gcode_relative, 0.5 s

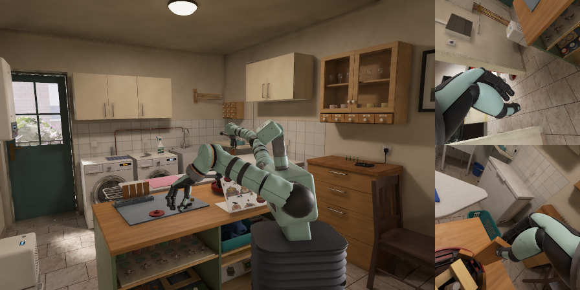R 203 -843 1183, 11 -8 -99, -54 -84 1, 8, tips 12 27 105, 17 47 106, 3 49 106. L 502 378 1170, 20 30 -93, -84 54 -1, 15, tips 13 -26 105, 17 -54 105, 4 -53 105. Base. Camera 399 1197 1474, -4 -99 -12, -100 4 -1

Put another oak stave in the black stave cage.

T1 G91 G1 X-9.5 Y-4.8 Z-29.9 A-0.3 B-0.3 C-15.2 S0.0
T2 G91 G1 X0.4 Y-0.4 Z0.0 A0.0 B0.0 C0.0 S14.9
